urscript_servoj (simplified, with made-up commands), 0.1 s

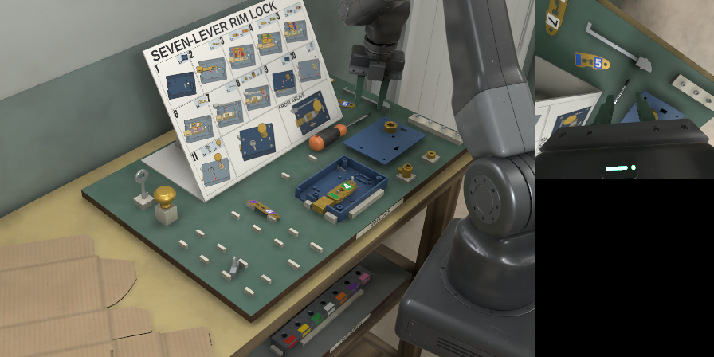R joints 38 48 81 4 49 26, 454 -373 893, 6 2 -100, -91 -41 -6, 38. Torso joints 480. Base. Camera -36 885 1694, 40 -68 -61, -85 -52 2
servoj([0.6572, 0.8336, 1.4196, 0.0628, 0.8513, 0.4554])
rq_move(167)
set_torso([0.480])
set_base([0.000, 0.000, 0.0000])

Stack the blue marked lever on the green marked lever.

servoj([0.6912, 0.9124, 1.2667, 0.0758, 0.9140, 0.8275])
